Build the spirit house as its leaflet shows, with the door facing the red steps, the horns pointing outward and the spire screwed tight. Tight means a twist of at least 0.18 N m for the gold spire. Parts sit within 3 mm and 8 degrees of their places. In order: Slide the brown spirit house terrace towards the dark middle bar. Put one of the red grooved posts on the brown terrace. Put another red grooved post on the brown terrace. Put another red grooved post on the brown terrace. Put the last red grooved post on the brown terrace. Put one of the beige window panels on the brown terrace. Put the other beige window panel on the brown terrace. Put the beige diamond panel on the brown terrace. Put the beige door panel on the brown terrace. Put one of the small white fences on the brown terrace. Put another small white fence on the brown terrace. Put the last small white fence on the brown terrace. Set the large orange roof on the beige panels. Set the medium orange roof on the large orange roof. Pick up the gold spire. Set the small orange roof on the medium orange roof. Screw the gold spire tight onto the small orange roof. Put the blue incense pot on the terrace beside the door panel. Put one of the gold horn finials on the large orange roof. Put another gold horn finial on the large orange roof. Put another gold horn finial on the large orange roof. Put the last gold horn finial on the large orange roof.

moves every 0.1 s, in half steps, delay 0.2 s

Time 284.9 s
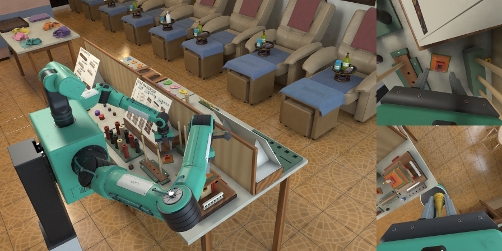C534 R500724495500600500527500404025e480674404 L445820646500600500599500516052e362726664

L497504501
hold
hold
hold
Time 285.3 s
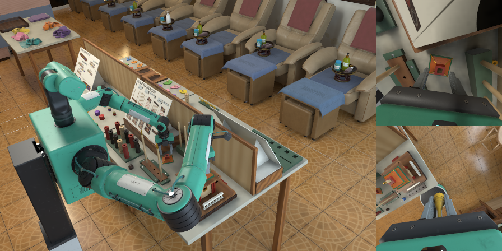C534 R500724495500600500527500404025e480674404 L445823646500600500599500516052e363727664

hold
L498498499
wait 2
L498502499
L501514496
L503528495
L501536496
L498532499
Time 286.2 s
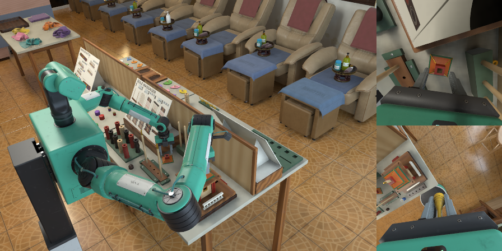C534 R500724495500600500527500404025e480674404 L446825646500600500599500516052e364729663

L497518501
L497506501
hold
L498498499500500500467
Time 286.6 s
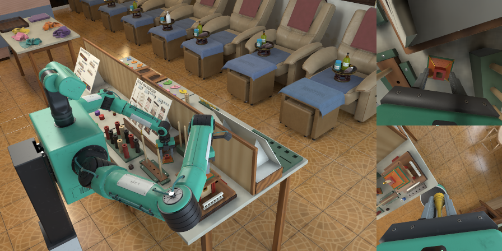C534 R500724495500600500527500404025e480674404 L446831646500600500599500516052e365732662

hold
hold
hold
hold
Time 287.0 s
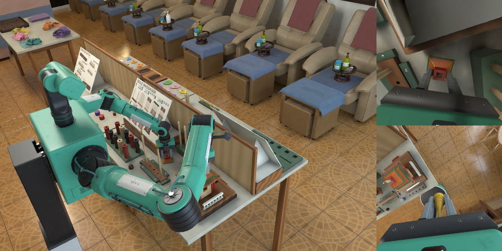C534 R500724495500600500527500404025e480674404 L446831646500600500599500516027e365732661

hold
L497478501500500500490e499488504
L497454501e498474511
L497426501e491462516
L498406499e485456519
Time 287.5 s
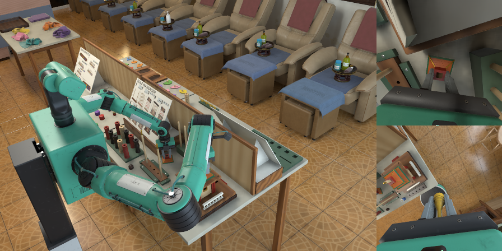C534 R500724495500600500527500404025e480674404 L446828646500600500599500516027e364729663

L498394499e483454518
L498390499e484452516
L498390499e488450514
L500390500e489452512
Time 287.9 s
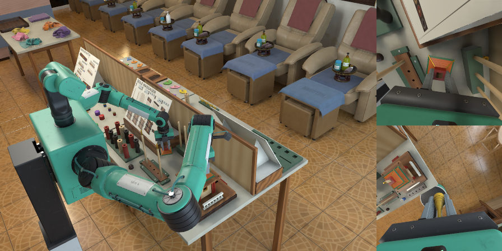C534 R500724495500600500527500404025e480673404 L446806646500600500599500516027e360719667

L497392501e490454510
L497392501e492454509
L498390499500498500500
L499390497
